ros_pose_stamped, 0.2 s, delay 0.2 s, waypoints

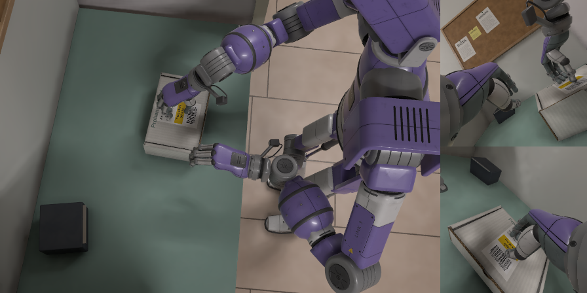R 470 -4 88, 0 4 -100, 97 26 1, 31, tips 15 23 125, 21 69 125, 4 69 124, -13 70 122. L 399 140 137, 76 -7 -64, -64 6 -77, 17, tips 15 -31 124, 21 -63 125, 4 -62 125, -12 -63 121. Base. Camera 381 554 1354, -3 -35 -94, -100 -8 6
right_pose: {position: {x: 0.4701, y: -0.0045, z: 0.0883}, orientation: {x: -0.609, y: -0.793, z: -0.017, w: 0.011}}
right_gripper: {position: 0.0310}
right_thumb: {thumb_x: 0.0148, thumb_y: 0.0228, thumb_z: 0.1247}
right_index: {index_x: 0.0212, index_y: 0.0689, index_z: 0.1250}
right_middle: {middle_x: 0.0038, middle_y: 0.0685, middle_z: 0.1243}
right_ring: {ring_x: -0.0127, ring_y: 0.0705, ring_z: 0.1218}
left_pose: {position: {x: 0.3988, y: 0.1398, z: 0.1371}, orientation: {x: -0.612, y: 0.669, z: -0.311, w: 0.286}}
left_gripper: {position: 0.0168}
left_thumb: {thumb_x: 0.0151, thumb_y: -0.0307, thumb_z: 0.1241}
left_index: {index_x: 0.0211, index_y: -0.0627, index_z: 0.1251}
left_middle: {middle_x: 0.0036, middle_y: -0.0623, middle_z: 0.1254}
left_ring: {ring_x: -0.0124, ring_y: -0.0631, ring_z: 0.1211}
base: {forward: 0.0000, left: 0.0000, turn_left: 0.000}

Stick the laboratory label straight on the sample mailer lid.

right_pose: {position: {x: 0.4649, y: -0.0060, z: 0.1009}, orientation: {x: -0.610, y: -0.792, z: -0.004, w: 0.019}}
right_gripper: {position: 0.0372}
right_thumb: {thumb_x: 0.0158, thumb_y: 0.0227, thumb_z: 0.1236}
right_index: {index_x: 0.0202, index_y: 0.0738, index_z: 0.1260}
right_middle: {middle_x: 0.0046, middle_y: 0.0758, middle_z: 0.1269}
right_ring: {ring_x: -0.0127, ring_y: 0.0725, ring_z: 0.1218}
left_pose: {position: {x: 0.4002, y: 0.1397, z: 0.1369}, orientation: {x: -0.610, y: 0.668, z: -0.314, w: 0.289}}
left_thumb: {thumb_x: 0.0151, thumb_y: -0.0307, thumb_z: 0.1242}
left_index: {index_x: 0.0211, index_y: -0.0623, index_z: 0.1259}
base: {forward: 0.0000, left: -0.0002, turn_left: 0.000}
